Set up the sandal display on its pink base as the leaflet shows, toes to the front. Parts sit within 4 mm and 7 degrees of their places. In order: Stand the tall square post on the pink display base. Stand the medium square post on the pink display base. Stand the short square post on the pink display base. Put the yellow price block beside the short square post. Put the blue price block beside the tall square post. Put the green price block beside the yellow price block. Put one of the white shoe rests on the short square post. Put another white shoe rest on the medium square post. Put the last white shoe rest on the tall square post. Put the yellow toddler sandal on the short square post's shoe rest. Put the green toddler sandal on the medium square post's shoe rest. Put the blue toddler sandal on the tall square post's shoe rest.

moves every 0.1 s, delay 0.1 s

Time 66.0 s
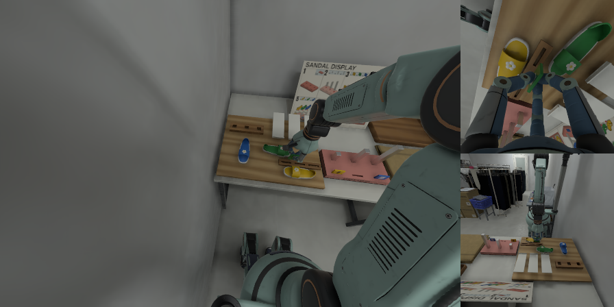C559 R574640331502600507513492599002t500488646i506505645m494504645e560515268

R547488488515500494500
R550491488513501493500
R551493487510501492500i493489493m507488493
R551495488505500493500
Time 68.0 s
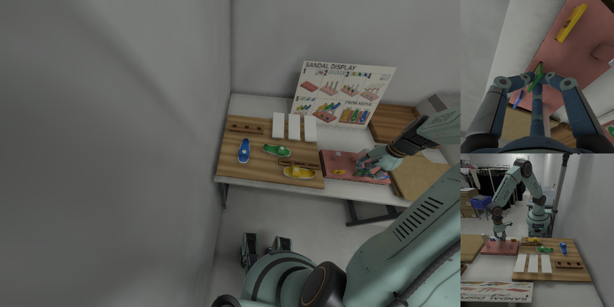C559 R641647316502600496513503599002t500488646i506504645m493504645e591529274

hold
R500501501499500500500
R499503501
R499504500
R500505500
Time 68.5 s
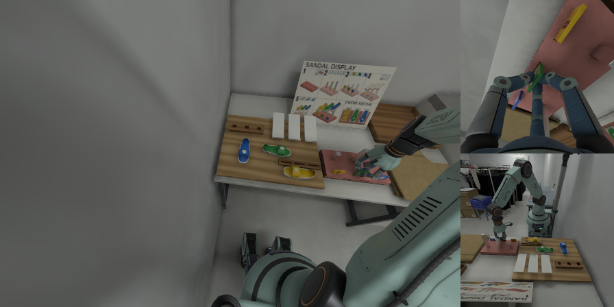C559 R641648317502600496513504599002t500488646i506504645m493504645e591530275

R501505500
R500506500
R500507500
R500508500
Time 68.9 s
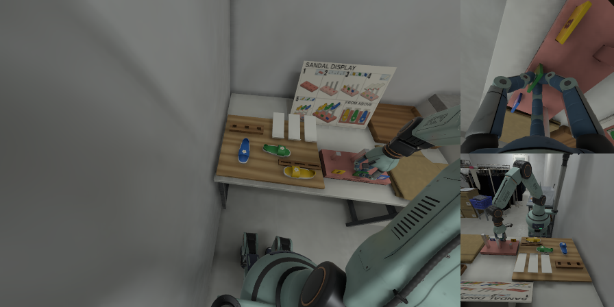C559 R641651317502600496513504599003t500488646i506504645m493504645e592531276

R500505500
hold
hold
R499501500t500514492i496491496m504491496
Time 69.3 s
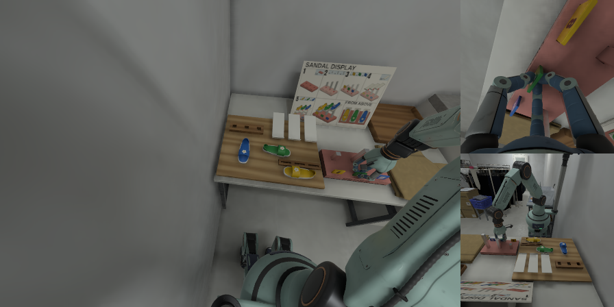C559 R641652317502600496513504599003t500488646i506504645m493504645e593532276

Rt500505498i499497499m501497499
Rt500499500i501500500m499500500
R499500500t500497500i503501500m497501500
Rt500495500i505502500m496502500
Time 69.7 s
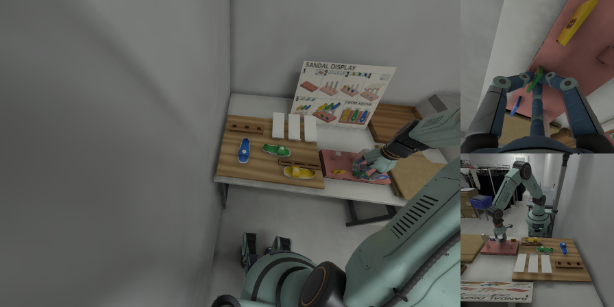C559 R641652317502600496513504599006t500485647i507505645m492505645e593532276

R500499500t500484500i518510501m483510501
R501493500t500476499i528515501m473515501
R501486500t500472500i533519501m467519501
R499475500501498500500t500475500i525514501m475514501
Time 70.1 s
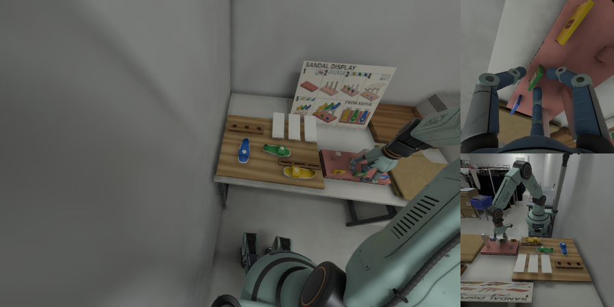C559 R641649317502600496513504599059t500461647i532519647m468519647e592531275

R498467501503496498500
R497465503506493495500
R496469504509490493500
R495473505510488492500
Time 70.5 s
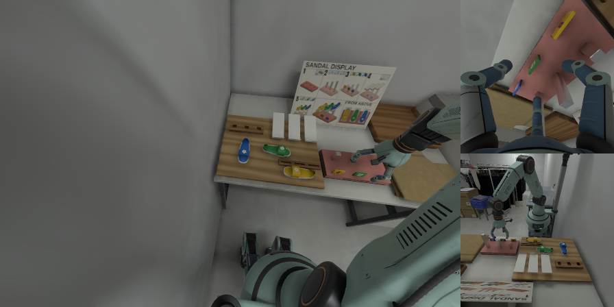C559 R640635318509599505503495600091t500446647i546527647m454527647e584521267

R495477506509488491500
R494479508509488491500
R492479509509488490500
R491480510509488490500
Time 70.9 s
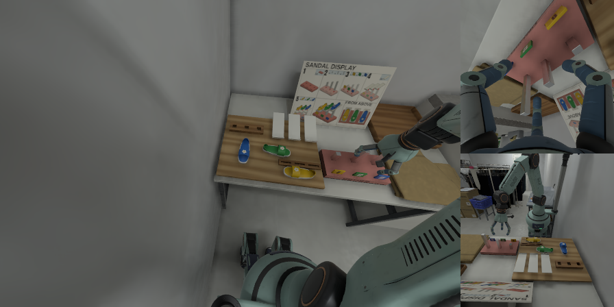C559 R637625322520596522483482597091t500446647i546527647m454527647e575514260

R490481513509488490500
R488482516508488490500
R486484518507487490500
R484486521506486490500
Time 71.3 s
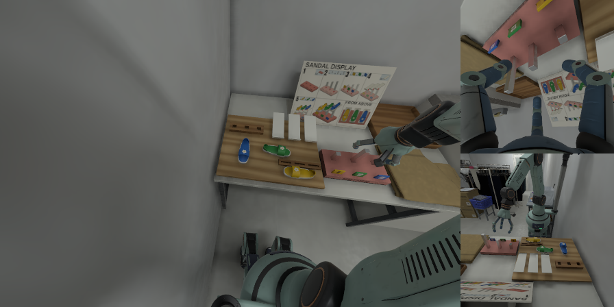C559 R632617329529588538461475589091t500446647i546527647m454527647e568510254

R483488524505486491500
R481491527503485492500
R479493529501484493500
R478496531498483494500
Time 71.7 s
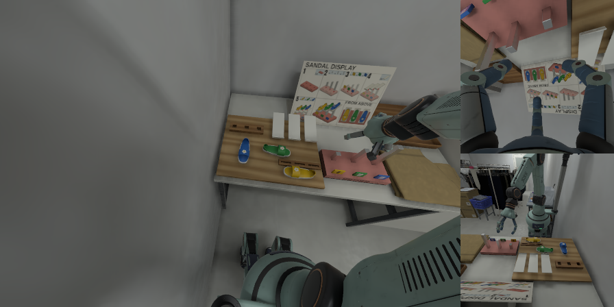C559 R624613340530582548439477576091t500446647i546527647m454527647e565510254

R478499532496483495500
R478503531494484497500
R479506529492484499500
R481508528490485500500
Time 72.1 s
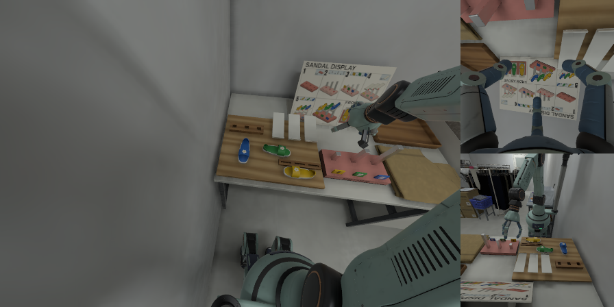C559 R614613354522586547421488560092t500446647i546527647m454527647e566513261

R482509527490485500500
R483511525490485501500
R484513523490486501500
R485515523490486501500
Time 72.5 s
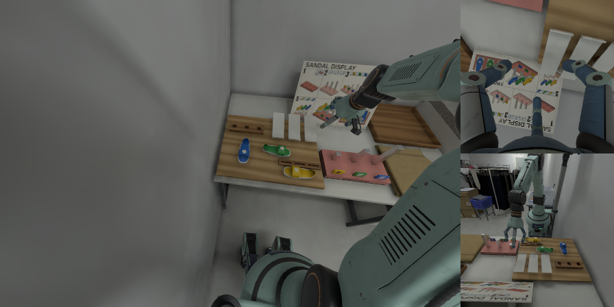C559 R607618365512592536410496543092t500446647i546527647m454527647e569520273

R486517522490485501500
R486521521490485501500
R487525519491486501500
R489530515494488501500
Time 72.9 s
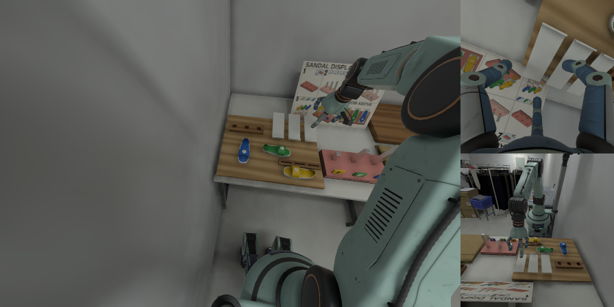C559 R600627373505597523402500522092t500446647i546527647m454527647e571530285

R492534511497491500500
R496527506499495500500
R499517502
R500508500
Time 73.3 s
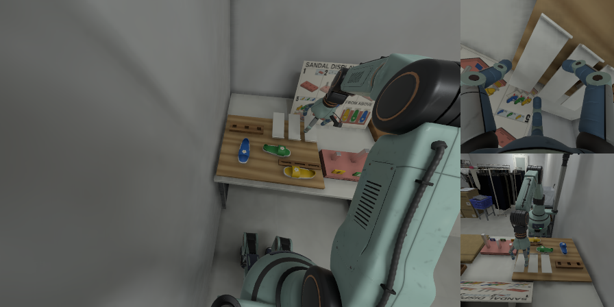C559 R598639377503598520401500513092t500446647i546527647m454527647e572538292

hold
R500500500
R500500500
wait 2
R500504499
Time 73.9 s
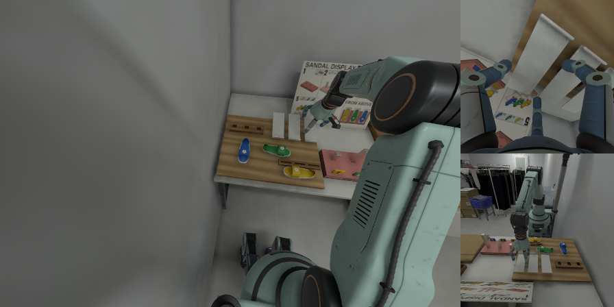C559 R598640377503598520401500513092t500446647i546527647m454527647e572538292

R500509499
R500512499500501500500
R500514499
R500513499
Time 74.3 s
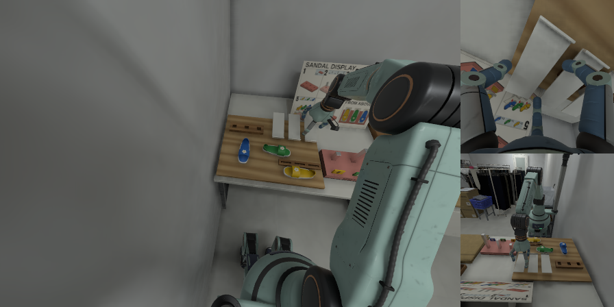C559 R598644376503598520401500514092t500446647i546527647m454527647e573539293

R500510500
R500505500
hold
hold
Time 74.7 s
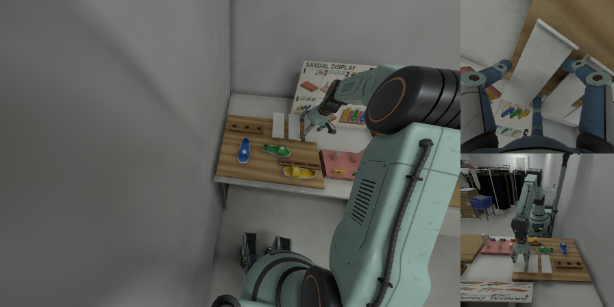C559 R598647376503598520401500514092t500446647i546527647m454527647e573541294

Rt500505500i496498500m504498500
hold
Ri496498500
Rt500505500i496498500m504498500
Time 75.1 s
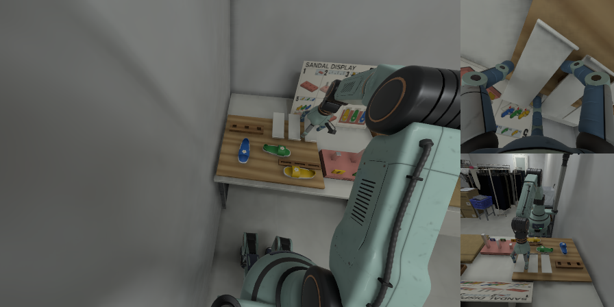C559 R598647376503598520401500514082t500451647i542525647m458525647e573541294

Ri496497500m504498500
Rt500501500i499499500m501499500
Rt500504499i495497499m505497499
Rm505496499
R500499500t500506499i494496499m506496499
R500494500t500506499m505496499
R500487500
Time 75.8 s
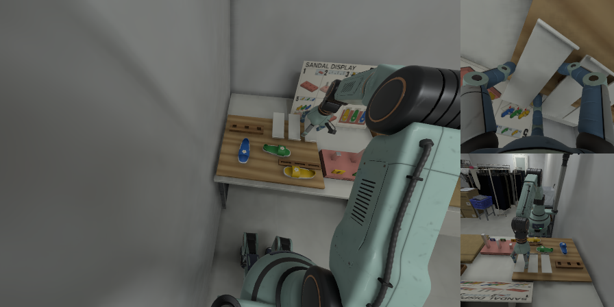C559 R598646376503598520401500514075t500453646i538523646m462523646e573540294

R500484500i497496500m503496500
R500486500m502495500
R500491500
hold
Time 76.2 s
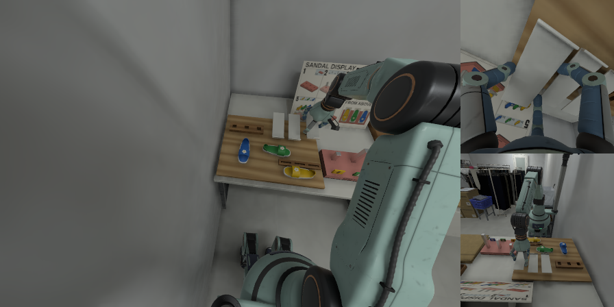C559 R598641376503598520401500514075t500453646i538523647m461523647e572538292

hold
Ri499495499
R501499500
R502495497501500500500i496497499m505497499
R504491492502500499500
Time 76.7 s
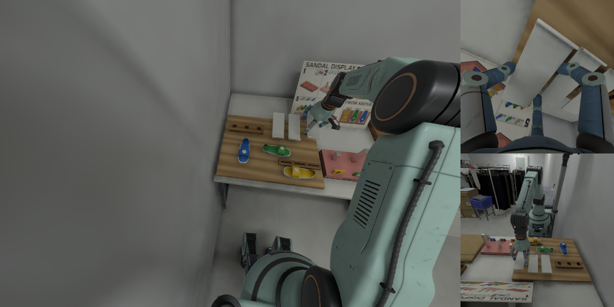C559 R598640376503598521401500514075t500452646i538522646m462523647e572537291

R507489484506500497500
R511488478511500494500
R514488471514501493500m502496500
R516489466514501492500
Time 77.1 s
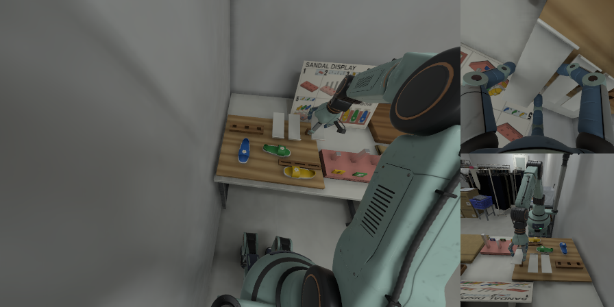C559 R602635369509594533401504515074t500453646i537523646m463523646e571526280

R520489461507501494500
R522490457499501498500
R521493461491500503500
R518496468486500507500
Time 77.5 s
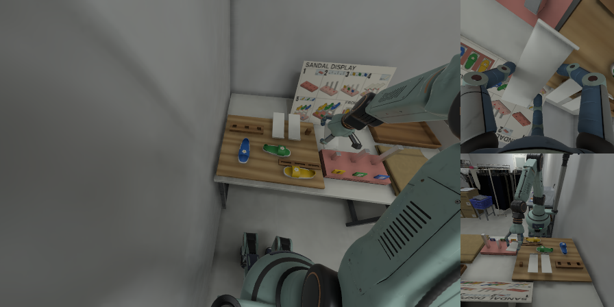C559 R611631351514591539402508516074t500453646i536523646m463523646e571518269

R515498474486500508500i498496500m502495500
R513501478488500508500
R510506484492499505500i497497500m504497500
R507510489496499502500
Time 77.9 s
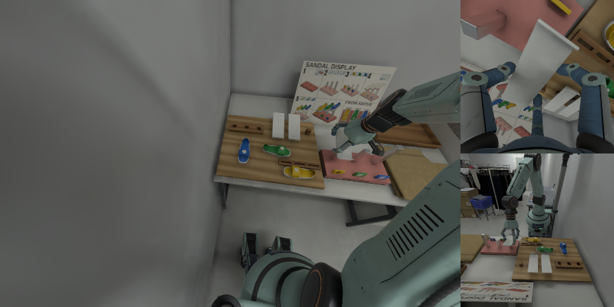C559 R617631340504598522401500515074t500453646i536523646m462523647e575519269

R503511494
R500511498
R500507500
Ri498497499m502496499
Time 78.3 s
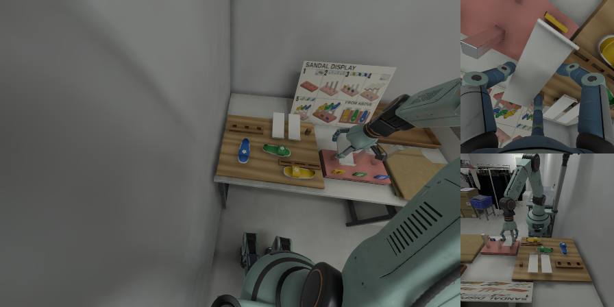C559 R618636337503598520401500514073t500453646i536523647m463523647e577521271

hold
R500500500t500505500
hold
Rt500506500
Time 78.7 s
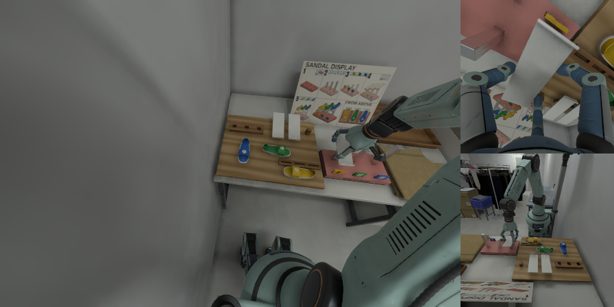C559 R618636337503598520401500514073t500452646i536523646m463523646e577521271

hold
hold
R500502500
R500505499
R500507499500501500500
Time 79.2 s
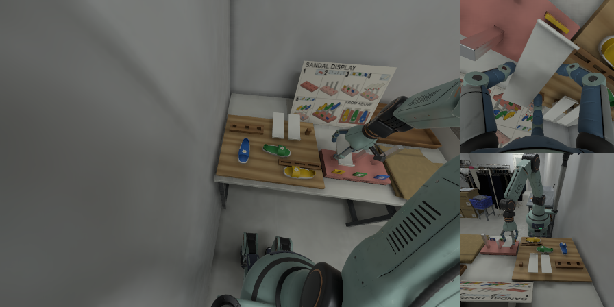C559 R618636337503598520401500514073t500453647i536523646m463523646e577521271

R500506500
R500505500
R500505500
hold
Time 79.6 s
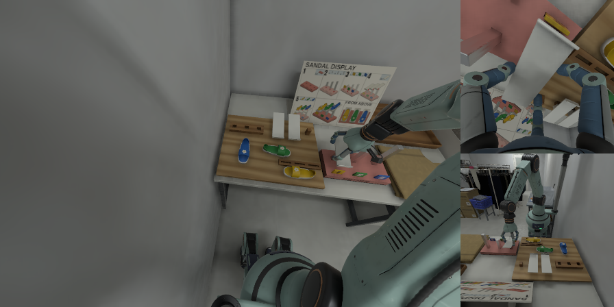C559 R618639337503598520401500515073t500453647i536523646m463523646e578522272

R500501500
hold
hold
R500504500
R500508500
